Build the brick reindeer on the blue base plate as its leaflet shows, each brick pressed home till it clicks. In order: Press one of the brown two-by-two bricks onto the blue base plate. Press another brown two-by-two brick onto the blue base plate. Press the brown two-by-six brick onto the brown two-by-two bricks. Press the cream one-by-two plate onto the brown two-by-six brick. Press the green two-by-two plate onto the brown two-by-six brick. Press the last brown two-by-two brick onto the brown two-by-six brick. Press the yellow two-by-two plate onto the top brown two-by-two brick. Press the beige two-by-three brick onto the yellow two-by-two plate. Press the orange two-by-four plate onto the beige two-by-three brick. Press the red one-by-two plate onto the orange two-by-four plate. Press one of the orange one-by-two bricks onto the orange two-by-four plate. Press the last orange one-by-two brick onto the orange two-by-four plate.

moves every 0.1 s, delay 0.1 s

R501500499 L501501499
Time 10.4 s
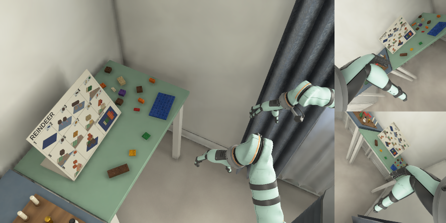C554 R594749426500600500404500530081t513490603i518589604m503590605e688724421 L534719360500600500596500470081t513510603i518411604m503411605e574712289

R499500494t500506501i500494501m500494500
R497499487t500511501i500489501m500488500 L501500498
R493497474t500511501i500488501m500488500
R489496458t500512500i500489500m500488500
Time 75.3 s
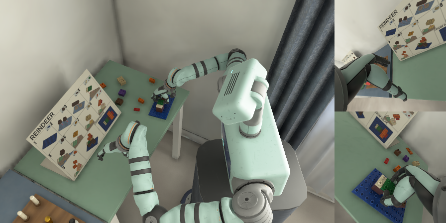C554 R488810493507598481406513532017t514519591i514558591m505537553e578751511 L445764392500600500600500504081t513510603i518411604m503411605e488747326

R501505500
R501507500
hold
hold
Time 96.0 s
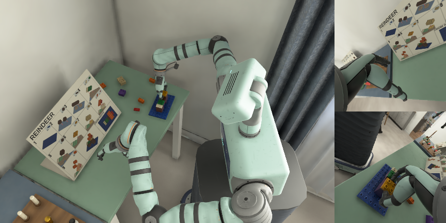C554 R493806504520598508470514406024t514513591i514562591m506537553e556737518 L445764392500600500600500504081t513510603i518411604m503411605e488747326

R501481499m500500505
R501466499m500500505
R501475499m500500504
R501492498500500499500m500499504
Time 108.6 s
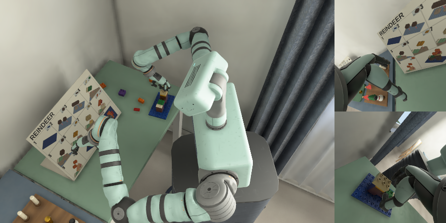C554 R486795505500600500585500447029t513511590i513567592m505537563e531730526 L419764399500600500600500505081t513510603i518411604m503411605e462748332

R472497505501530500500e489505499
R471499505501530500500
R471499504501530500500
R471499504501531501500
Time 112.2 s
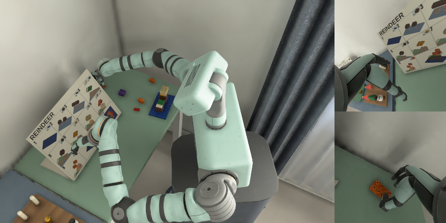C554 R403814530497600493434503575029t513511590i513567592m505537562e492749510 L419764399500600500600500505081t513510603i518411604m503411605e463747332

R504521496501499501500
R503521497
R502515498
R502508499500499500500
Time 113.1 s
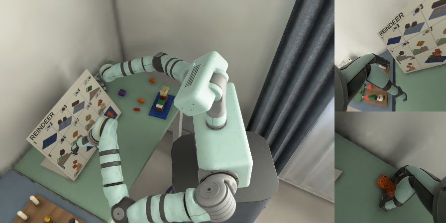C554 R404822529496600494433502574028t513511590i513567591m505537562e492754508 L419764399500600500600500505081t513510603i518411604m503411605e463747333

hold
Rt501504500i501495501
Ri500496501
Ri500496501
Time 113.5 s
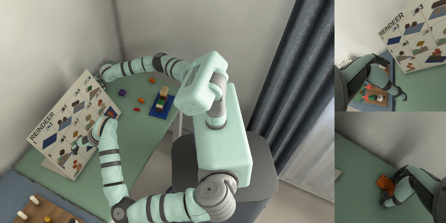C554 R404822529496600494433502574020t514516590i514562591m505537562e492754508 L419764399500600500600500505081t513510603i518411604m503411605e463747332

Rt500501500i500495501
Rt500502500i500495500
Rt500503500i500500501
Rt500502499i500499499
Rt500504499i500497499m500500498
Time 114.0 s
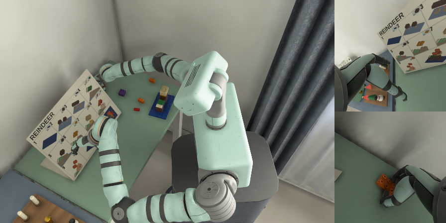C554 R404822529496600494433502574017t514518590i514559591m505537562e492754508 L419764399500600500600500505081t513510603i518411604m503411605e463747332

Rt500505498i501494498m500500497
hold
Rt500506499i501493499m500500497
hold
Rm500500497
Ri501493498
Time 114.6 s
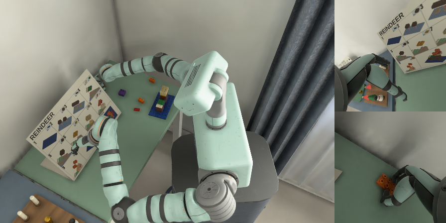C554 R404822529496600494433502574016t514519591i514558591m505537558e492754508 L419764399500600500600500505081t513510603i518411604m503411605e463747332

R501500499
R501494499m500500498
R501485499500499500500
R502474499500491500500
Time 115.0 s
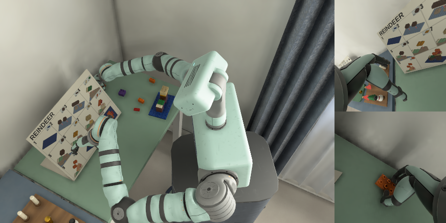C554 R403819529497600494432502574016t514519591i514558591m505537555e492752509 L419764399500600500600500505081t513510603i518411604m503411605e463747333

R502468500499483500500m500501498
R501468500498476500500
R500470499498472500500
R500471500499471500500
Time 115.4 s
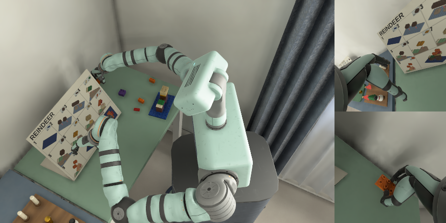C554 R404806529499600491412504547017t514519591i514558591m505538553e497744515 L419764399500600500600500505081t513510603i518411604m503411605e463747332

R501472500499470500500
R505472498498470500500
R510473497498470500500
R516478495498470499500
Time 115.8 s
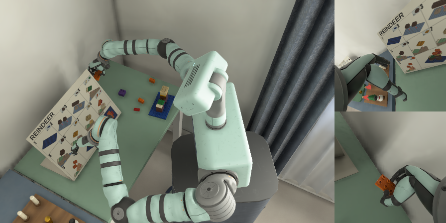C554 R406794528504599491400504504017t514519591i514558591m505538553e498740517 L419764399500600500600500505081t513510603i518411604m503411605e463747332

R521484493499470499500
R525491492499470499500
R527496492499469499500
R528499492499469499500
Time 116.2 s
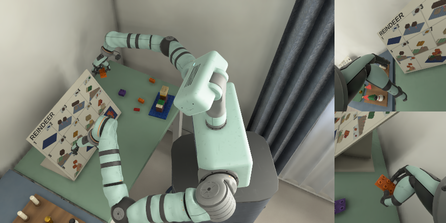C554 R416789525509599493409505460017t514519591i514558591m505538553e502739519 L419764399500600500600500505081t513510603i518411604m503411605e463747332

R528500491499470498500
R528500491499470498500
R528500491499470498500
R529500491499470498500
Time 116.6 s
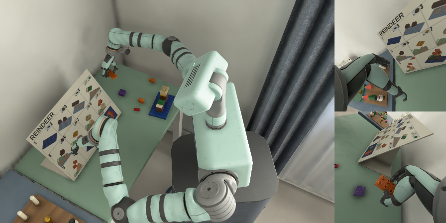C554 R427789522513599497436506424017t514519591i514558591m505538553e503740519 L419764399500600500600500505081t513510603i518411604m503411605e463747332

R530500491500471498500
R536500489500476498500
R543500487500483499500e529486512
R552500486499491499500
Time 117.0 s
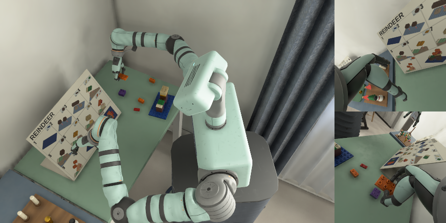C554 R443789518514599503466508406017t514519591i514558591m505538553e512736523 L419764399500600500600500505081t513510603i518411604m503411605e463747332

R558500484499497499500
R560500483
R560501482e553485503
R559501482e555497498 Le500497502
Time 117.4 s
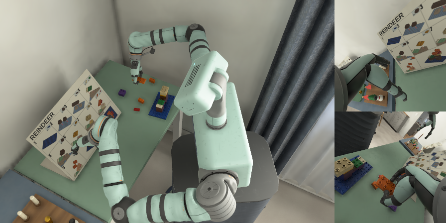C554 R468789511514599504469508405017t514519591i514558591m505538553e536727526 L419764399500600500600500505081t513510603i518411604m503411605e463747332

R558502483
R552507485t501506497i501494498
R542511488
R526514493
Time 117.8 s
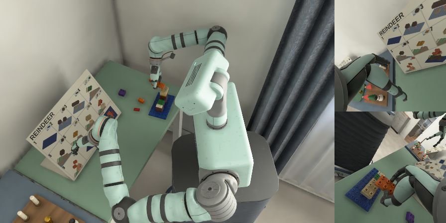C554 R490791505514599503469508405017t514519591i514558592m505538553e558729522 L419764399500600500600500505081t513510603i518411604m503411605e463747332

R511514497
R503509498
hold
hold
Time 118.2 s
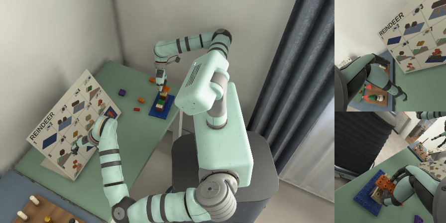C554 R492795504515599503469507405017t515519591i514558592m505538553e560731522 L419764399500600500600500505081t513510603i518411604m503411605e463747332

hold
R501502500501499498500
R501504500501499496500
R501505500502499496500
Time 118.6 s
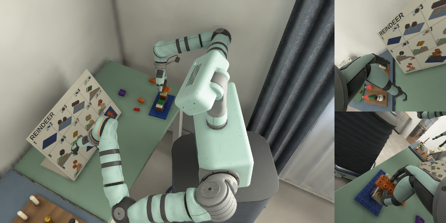C554 R493796504518598504470509405017t515519591i514558592m505538553e558730522 L419764399500600500600500505081t513510603i518411604m503411605e463747332

R501504500502499496500
R500504499
R500504499
R501504499
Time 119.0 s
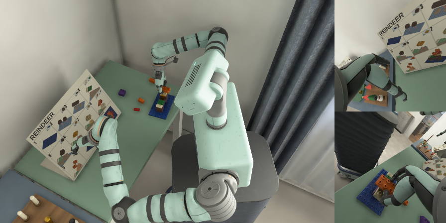C554 R492798504522597505471512405017t515519591i514558592m505538553e555730523 L419764399500600500600500505081t513510603i518411604m503411605e463747332

R501504499
hold
hold
R501502499t500507497i501492497
R501504499t500510496i502489496
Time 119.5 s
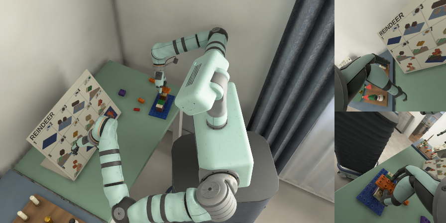C554 R492798504521598505471512405017t515519591i514558592m505538553e555730523 L419764399500600500600500505081t513510603i518411604m503411605e463747332

R501506499
hold
R502505499
R502506499
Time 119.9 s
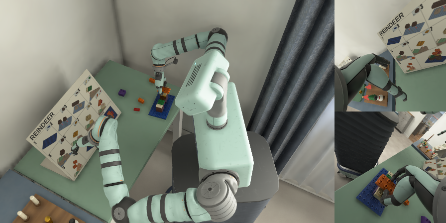C554 R492799504521598505471512405017t515519591i515558592m505538553e555731523 L419764399500600500600500505081t513510603i518411604m503411605e463747332

hold
hold
R501505499
hold
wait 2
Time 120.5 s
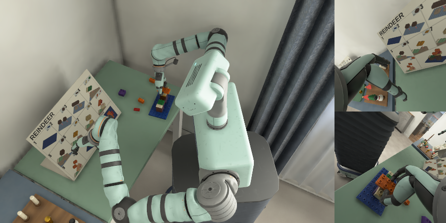C554 R492799504521598506471512405016t515519590i515557591m505538553e555731523 L419764399500600500600500505081t513510603i518411604m503411605e463747333

R501501500t499505499i500495499
R501501500500500499500t499500500i500499500
R501501500t500499500i500501500
Rt500498500i500501500
Rt500497500i500502500
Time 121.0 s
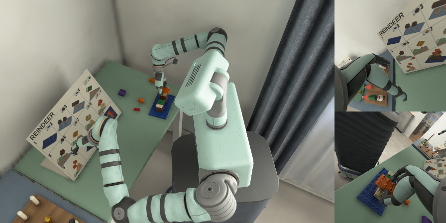C554 R492799504522597506471512405018t515518590i514559591m505538553e555730523 L419764399500600500600500505081t513510603i518411604m503411605e463747332

Rt500496500i500503500
Rt498493500i499509500m500499503
R501499499t498495500i499507500m500499506
R501495499m500499506
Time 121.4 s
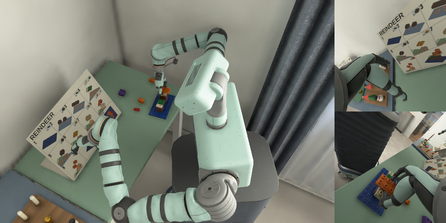C554 R492799505522597506471512405027t514512591i514566591m505537556e555730523 L419764399500600500600500505081t513510603i518411604m503411605e463747332

R501490499499500501500m500500505
R503488503498501506500m500500504
R505489508497501512500
R507494512496501514500
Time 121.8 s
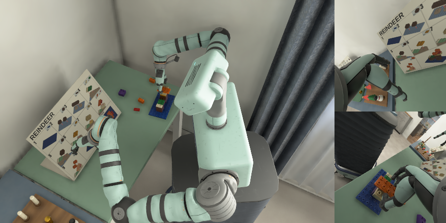C554 R493794506513599502469506405029t513511591i514567591m505536562e561731521 L419764399500600500600500505081t513510603i518411604m503411605e463747332

R508501515497501512500
R505506511499501507500
R502508504
R501506500500500500500
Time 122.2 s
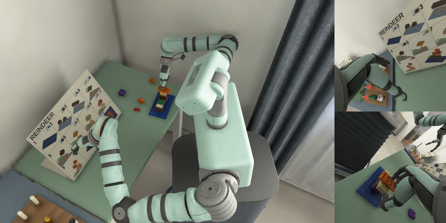C554 R495796511501600500468500405029t513511591i514567591m505537562e567736518 L419764399500600500600500505081t513510603i518411604m503411605e463747332

hold
hold
hold
R501503499
R500506499
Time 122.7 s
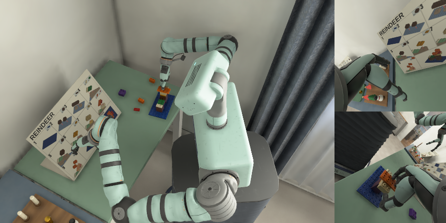C554 R495797511502600499468500405029t513511591i513567591m505537562e567737518 L419764399500600500600500505081t513510603i518411604m503411605e463747332

R500509499
R501509499
R502510500i499501501
R502510500
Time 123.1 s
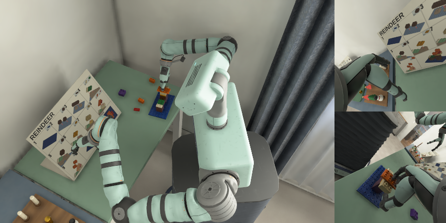C554 R494799510501600499468499405028t513511591i514566589m505537562e566738517 L419764399500600500600500505081t513510603i518411604m503411605e463747332

Ri499502504
R502507501i499503504
Ri499503505
R502508500i499503505
Ri499504505
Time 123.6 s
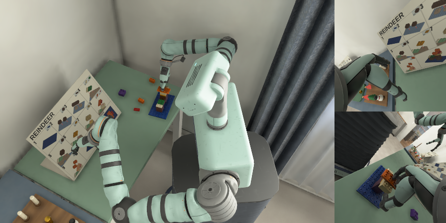C554 R494799510501600498468498405028t513511591i513566589m505537562e566739517 L419764399500600500600500505081t513510603i518411604m503411605e463747333

Ri499504506
R502508501i498505506
Ri498506506
hold
Ri498507505
hold
R501501501500500500500i498508505
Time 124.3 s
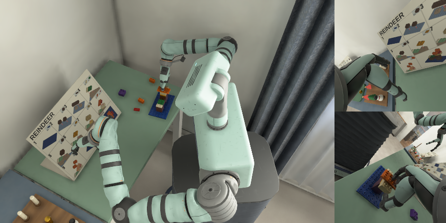C554 R494798510501600498468498405028t513511591i513566590m505537562e566738517 L419764399500600500600500505081t513510603i518411604m503411605e463747333

hold
R501500500
R500493499
R492488498501506499500
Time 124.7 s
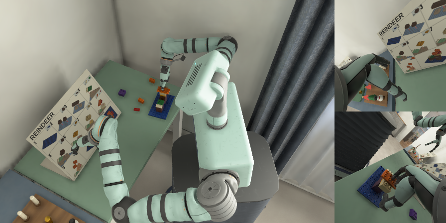C554 R494796511501600497468497405031t513511591i512573595m505537562e567737518 L419764399500600500600500505081t513510603i518411604m503411605e463747333

R480487497501515499500i501498498
R471492497501521499500i501495497
R467501497500525499500i501495497
R466508497500527499500
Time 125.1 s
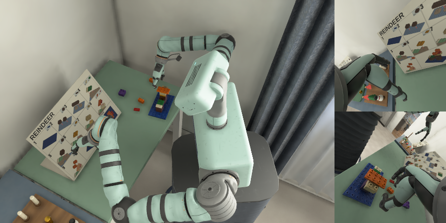C554 R482793510503600497442499418029t513511591i513569592m505537562e563736520 L419764399500600500600500505081t513510603i518411604m503411605e463747332

R466510496500528500500
R467511494501528500500
R468512492501527499500
R470513488500527499500
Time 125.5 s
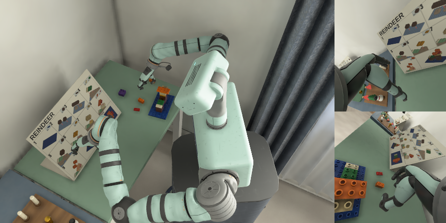C554 R468798508504600497414502449029t513511591i513568592m505537562e555737522 L419764399500600500600500505081t513510603i518411604m503411605e463747332

R474515482500528500500
R480517476500527500500e483508502
R487517471499527500500e492528495
R492517471499526501500
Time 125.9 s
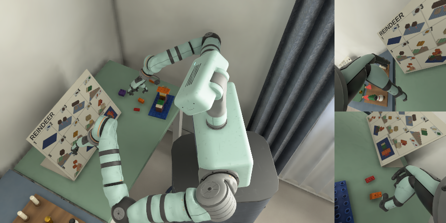C554 R458805499504600494401504488029t513511591i513568592m505537562e548741523 L419764399500600500600500505081t513510603i518411604m503411605e463747332

R495517475500523501500
R497515482500517500500
R499513489500510500500
R500510495500504501500
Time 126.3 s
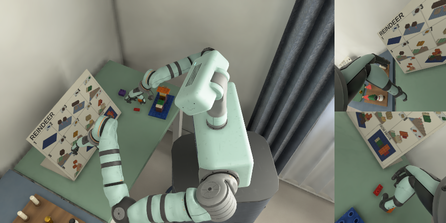C554 R456812491502600493401503514029t513511591i513568592m505537562e547757516 L419764399500600500600500505081t513510603i518411604m503411605e463747333

hold
R501501499500500500500
hold
hold
R502513498
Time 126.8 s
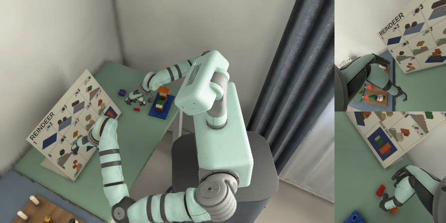C554 R456813490502600493401503515029t513511591i513568592m505537562e548758516 L419764399500600500600500505081t513510603i518411604m503411605e463747333

R503525497
R502523498
R501517499
R501509499
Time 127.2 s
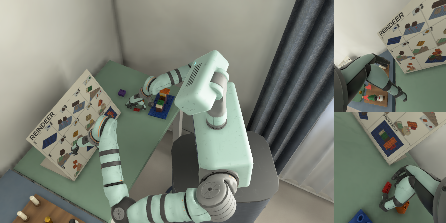C554 R457821490502600493401503515029t513511591i513568592m505537562e548763512 L419764399500600500600500505081t513510603i518411604m503411605e463747333

hold
hold
hold
Rt501505500i501495501
hold
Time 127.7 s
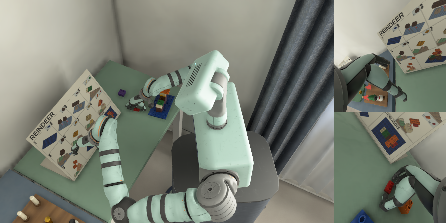C554 R456822490501600493401502515029t513511591i513568591m505537562e548764512 L419764399500600500600500505081t513510603i518411604m503411605e463747333

hold
Rt500503500i500495500
Ri500495500
Ri500495500
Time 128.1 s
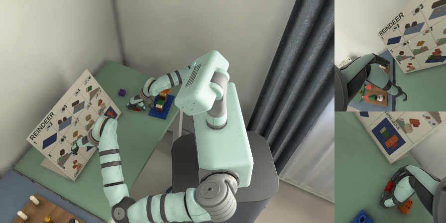C554 R456822490501600493401502515021t514516591i514562591m505537562e548764512 L419764399500600500600500505081t513510603i518411604m503411605e463747333

Rt500502500i500496501
Rt500502500i500496501
Rt500500499i500499500
Rt500502499i500498499m500500499
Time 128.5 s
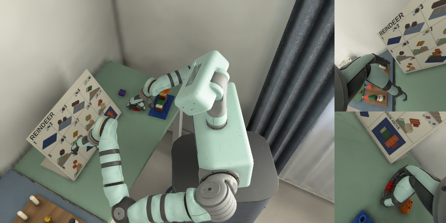C554 R456822490501600493401502515018t514517591i514559591m505537562e548764512 L419764399500600500600500505081t513510603i518411604m503411605e463747333

Rt501505498i501496498m500500497
Ri501495499
Rt501506499i501494499m500500497
Rt500505499m500500497
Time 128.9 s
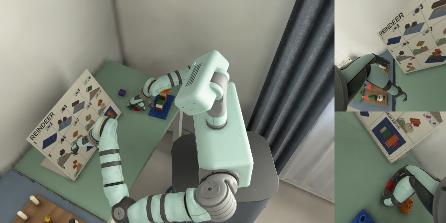C554 R457822490502600493401503515016t514519590i514559591m505537559e548764512 L419764399500600500600500505081t513510603i518411604m503411605e463747333

hold
Rm500500497
hold
R501497500
R501490500m500500498
